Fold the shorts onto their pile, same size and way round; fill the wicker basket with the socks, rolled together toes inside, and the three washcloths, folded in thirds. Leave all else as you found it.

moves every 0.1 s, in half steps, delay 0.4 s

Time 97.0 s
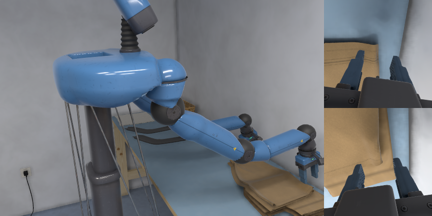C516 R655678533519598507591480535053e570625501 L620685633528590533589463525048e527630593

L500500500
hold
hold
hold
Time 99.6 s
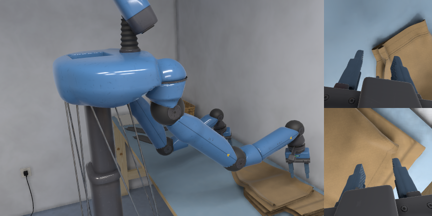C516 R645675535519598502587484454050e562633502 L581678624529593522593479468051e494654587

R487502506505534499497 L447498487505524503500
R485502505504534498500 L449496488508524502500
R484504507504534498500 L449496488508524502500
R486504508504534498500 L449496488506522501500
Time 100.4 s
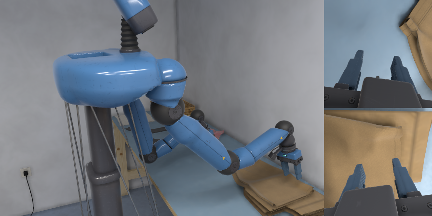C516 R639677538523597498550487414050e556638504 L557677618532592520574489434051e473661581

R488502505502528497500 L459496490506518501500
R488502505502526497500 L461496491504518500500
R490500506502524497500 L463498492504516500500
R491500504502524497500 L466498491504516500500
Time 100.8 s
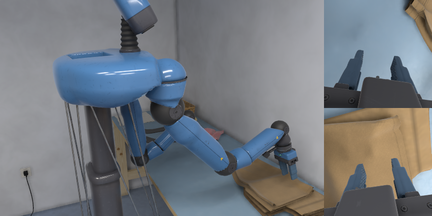C516 R636677540524597495527488405047e554639505 L546676616535592519562493422051e463662577

R492500502502522497500 L468498491504514500500
R492502502501518498500 L472498493504512500500
R494502503501516498500 L475498495503512499500
R495500504501514498500 L480498495503510499500
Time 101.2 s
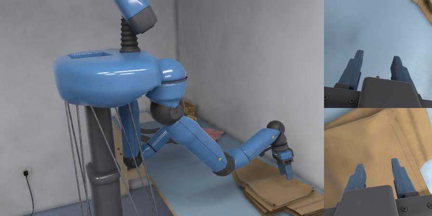C516 R633678541525596491507489401047e552640506 L538675614537591518551496414051e454662573

R496500502501510498500 L484498495503506499500
R497500501 L489498498
R498500499500502500500 L497500501500502500500
L500500500
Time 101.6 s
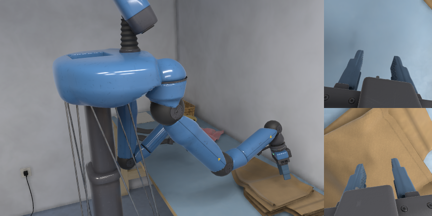C516 R632678541526596488492490401047e551641507 L531675612539590517542499409051e448662569

hold
B500500501
B501501508
B502502521
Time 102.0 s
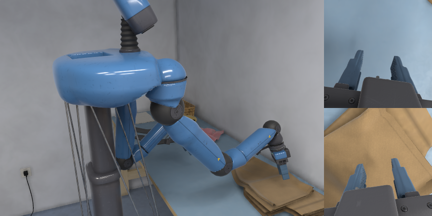C516 R631678542526596487487490401047e551641507 L529675612540590516539500408051e445661567

B504503537
B506504550
B507506560
B507507567
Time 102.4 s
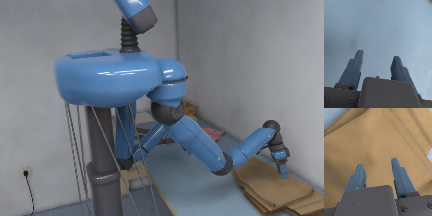C516 R631678545526596488489491401047e551641508 L528675613540590517540500408051e445661567

B507507570
B508506570
B507506566
B506505558
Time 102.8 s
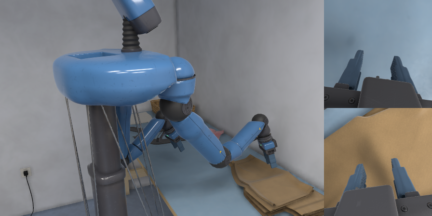C516 R626678575527596492505491401047e553641524 L513675625536590523554500416051e440661567

B505504548
B504503536
B502502521
hold
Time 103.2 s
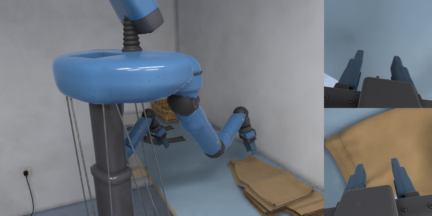C516 R612678611528596498525490404047e551641547 L491675638531590530570499429051e431661565

hold
hold
hold
hold
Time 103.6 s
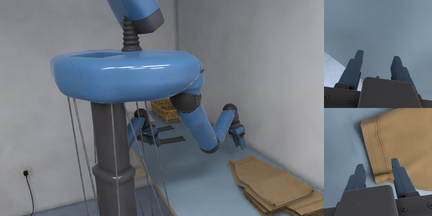C516 R603678627529596500534490406047e548641559 L481675642528590533577499436051e427661564

hold
R504516505
R510536506499502502500
R514548508
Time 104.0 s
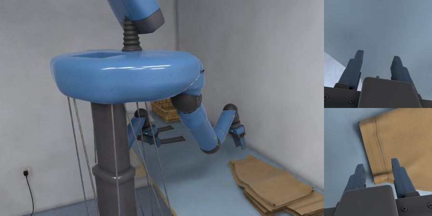C516 R604678626528596501534491406047e548641559 L481675641528590533577500436051e427661564

R516552512499502502500
R513552510
R509546508497500501500
R507538504
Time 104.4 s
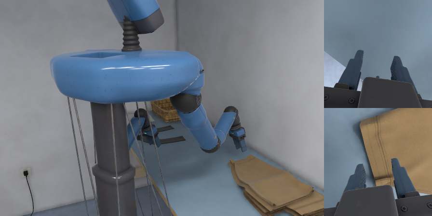C516 R605683627528596500533490406047e549640559 L481675641528590533577500436051e427661564

R503530502
R502528501
R500524500
R500520500498500499500
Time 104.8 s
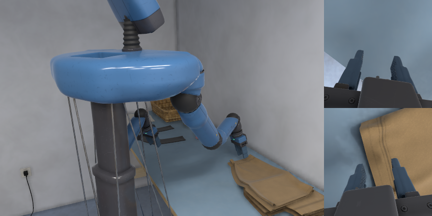C516 R608694629527596498533489406047e551637562 L481675642528590533577500436051e427661564

R500514500
R499508502
hold
hold
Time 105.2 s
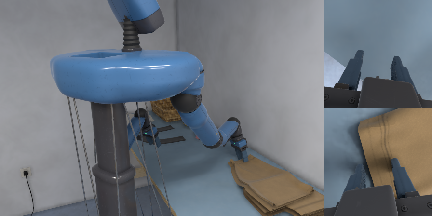C516 R608701629527596498533489406047e551636562 L481675641528590533577500436051e427661564

hold
R501504498498502499495
R500504496497502498489
R502504492
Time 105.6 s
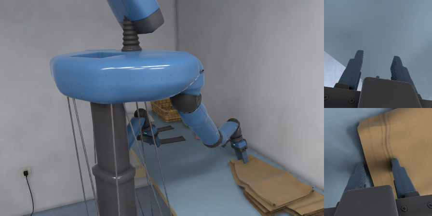C516 R608702629527596497533488406047e552635563 L481675641528590533577500436051e427661564

R503504490496502500483
R504504489494502499500
R504504489492502498490
R502504492494502499491
R502504492497500498490
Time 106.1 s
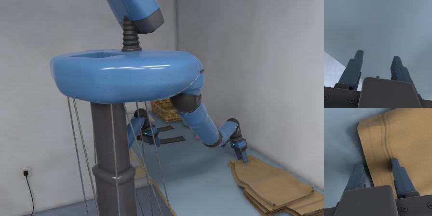C516 R608701629528596496532487406047e551635563 L481675641528590533577500436051e427661564

R502504492
R503506490498500499493
R503506490
R503508490499500502494
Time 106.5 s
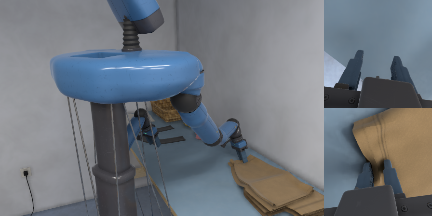C516 R609702627529595491530482406022e552634565 L481675641528590533577500436051e427661564

R503506490499500502494
R502506489
R501506491
hold
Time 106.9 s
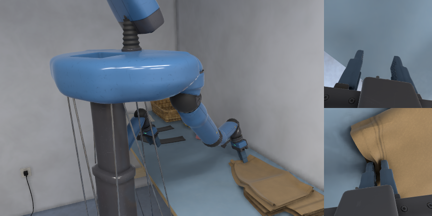C516 R610701626530595491530481407013e552635564 L481675641528590533577500436051e427661564

R500508496500500500490
hold
R498508496499500502500
R499508497499500502505
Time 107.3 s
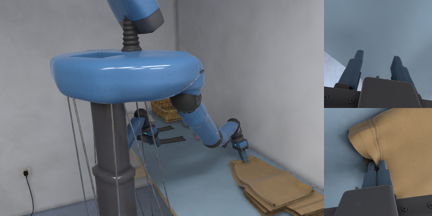C516 R610701625530595491530481407006e552635563 L481675641528590533577500436051e427661564

R498510499
R496508502503500502516
R496504507505498503500
R498500508505498503513
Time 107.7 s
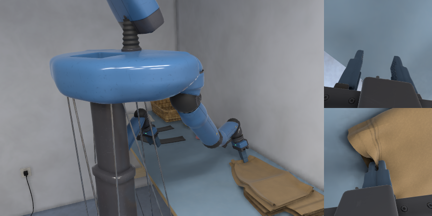C516 R610700625530595491530481407004e552636563 L481675641528590533577500436051e427661564

R496500511508498502500
R496500511508498502511
R496500511507498504500
R496500511507498504505
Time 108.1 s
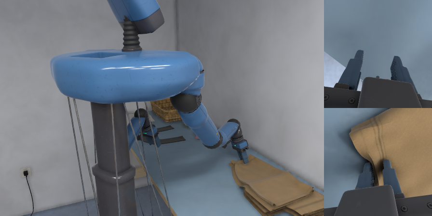C516 R610702626529595493531483406020e552636562 L481675642528590533577500436051e427661564

R497500510506498501500
R499498506
R498492503502500501500
R497484501499500502500
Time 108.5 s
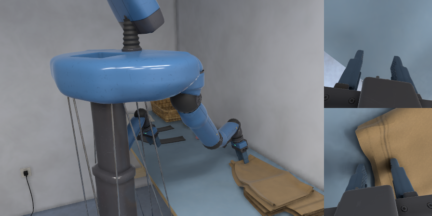C516 R609702628527596498533489406044e552637562 L481675641528590533577500436051e427661564

R497474501498500503500
R497462501496500502500
R498458499495502504500
R498456496495502509500
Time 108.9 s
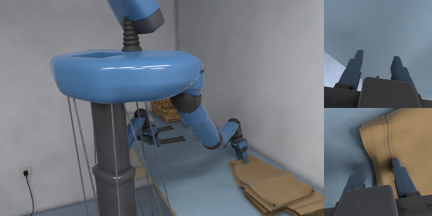C516 R608701630526597501533492406049e551637561 L481675641528590533577500436051e427661564

R498454496493500512500
R496452495492500514500
R498456496493500512500
R498466496494500510500
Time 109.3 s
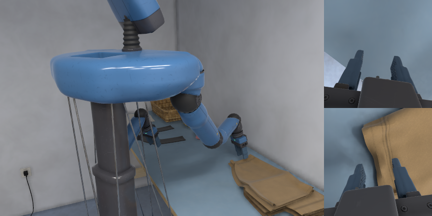C516 R608694630524597498533490406049e552636563 L481675641528590533577500436051e427661564

R497478498496500507500
hold
R500498500
hold
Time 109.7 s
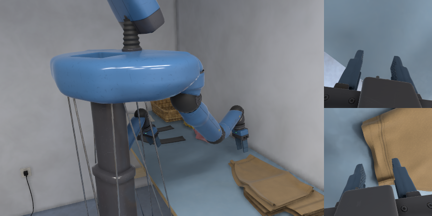C516 R607684629515599493534489407049e555631566 L481675641528590533577500436051e427661564

hold
R500506500 L500506500
R500518500e500518500 L500518500e500518500
R498534499e500536500 L498534499e500536500
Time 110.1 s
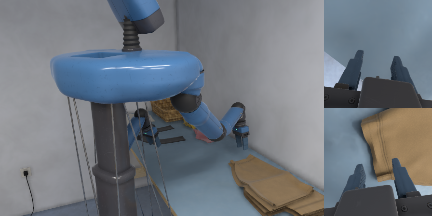C516 R607681629512599492534488407049e557629567 L481675641528590533577500436051e427661564

R500546500e500544500 L500546500e498544499
R502548501e500542500 L500548500e498542496
R500544500e500542500 L500544500e498542499
R498532499e500542500 L500532500e502542504
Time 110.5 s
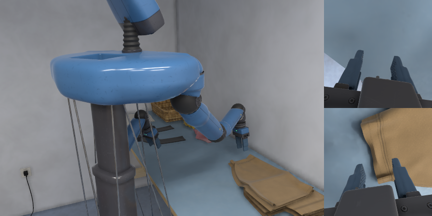C516 R607684629512599492534488407049e557630567 L481678641528590533577500436051e427662563

R498516499e500528500 L500514500e503530506
hold
hold
hold
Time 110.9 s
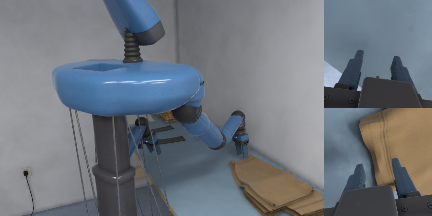C516 R607694629512599491534488407049e557640567 L481688642528590533577500436051e427672563

hold
L512502503500508500500
L526500506501516498503
L536500510501520498500
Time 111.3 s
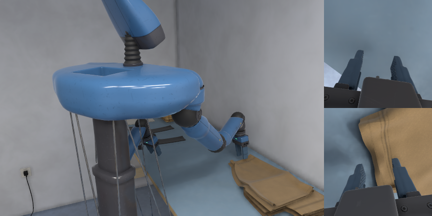C516 R607695629512599492534488407049e557643567 L481689642528590533577500436051e427675564

L540500512501522498506
L543500514501524498500
L546498513503528499504
L550498513502530497500
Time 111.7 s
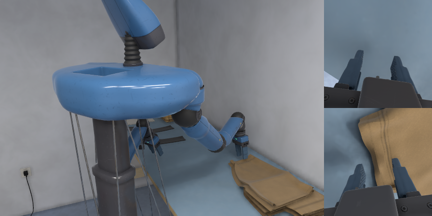C516 R607695629512599492534488407049e557643567 L485689642531590531571499430051e428676566

L552500514502532497503
L554500515502532497500
L558498516502534497504
L560498517502536497500
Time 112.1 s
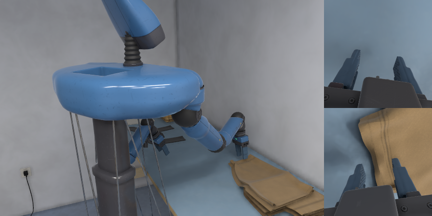C516 R607695629512599492534488407049e557643567 L495689645537589525556500417061e433677573

L560498517499536497504
L560498517499536497500
L561498515500536496503
L563500516500536496500
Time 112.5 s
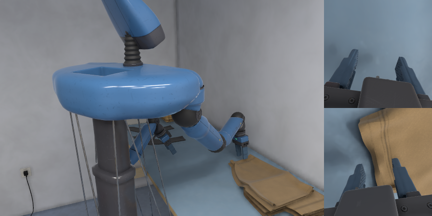C516 R607695629512599492534488407049e557643567 L507689649545588516533500406068e439676582

L562498518500538496504
L560498517500538496500
L558498516500536496504
L556498515500536496500
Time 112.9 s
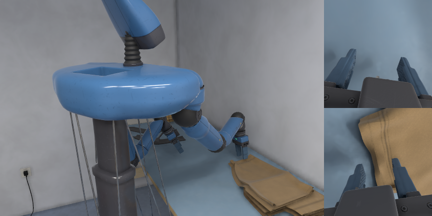C516 R607695629512599492534488407049e557643567 L521689652550587502506499400075e448674593

L556498515499534497503
L554500515499532497500
L550500513499532497503
L547498511499530497500
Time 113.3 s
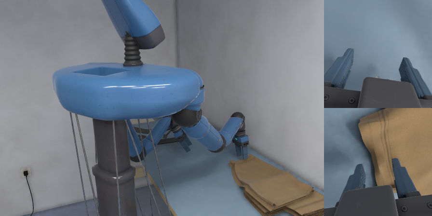C516 R607695629512599492534488407049e557643567 L534689656551585488478499403083e457670604

L544498512499528497500
L541498513499526497500
L538498511499524497504
L532498509499520497500
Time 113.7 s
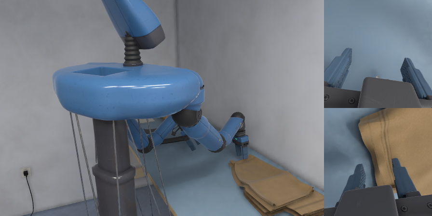C516 R607695629512599492534488407049e557643567 L546689659547584474454499411089e467662614

L528498507499518497500
L524498507501516498500
L519498507500512500500
L510498503500506500500
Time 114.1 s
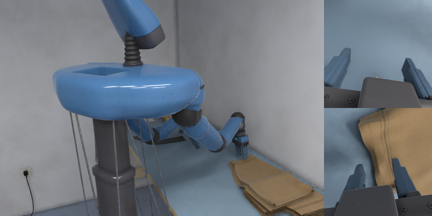C516 R607695629512599492534488407049e557643567 L555689662543583465437499422093e476653622

hold
L500500500
hold
hold
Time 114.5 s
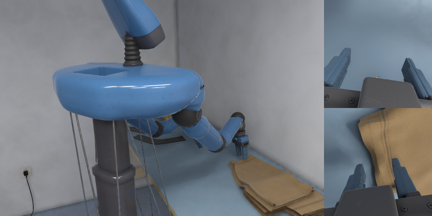C516 R607695629512599492534488407049e557643567 L560688663540582460429499429093e482645628

R498502492500500504509
R496506484500500507515
R498508480499500509500
R499510483499500509500
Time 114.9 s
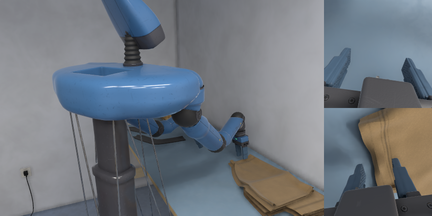C516 R607695629512599492534488407049e557643567 L560689663540583460429500430093e483644628

R499512490
R498518496500502504500
R498520499
R498518499
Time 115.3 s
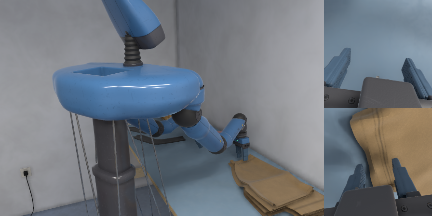C516 R606697626507599491535490407056e557645565 L560689663540583460429500429093e482645628

R498516499
R498514499
hold
R498504499499500502500
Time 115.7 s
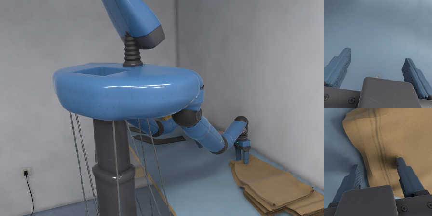C516 R606701625504600491535490407064e558645564 L560689663540583460429500429093e482645628

hold
L500500500
R499504497500498500496
R500504496
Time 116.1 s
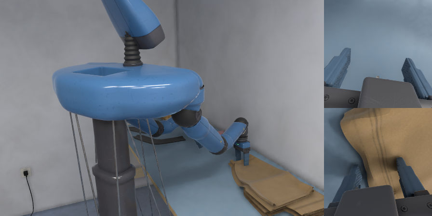C516 R606702625504600492534491407064e558645564 L560688663540583460429500429093e482645628

R501504494497500501490
R502504492496500500500
R502504492497500498492
R503504490497500498500
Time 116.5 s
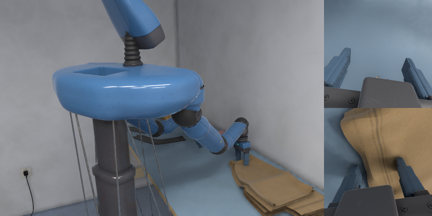C516 R606702625503600492535491407063e558645564 L560689663540583460429500429093e482645628

R503504490496500500496
R503504490496500500500
R503504490497500498492
R503504490495500497500
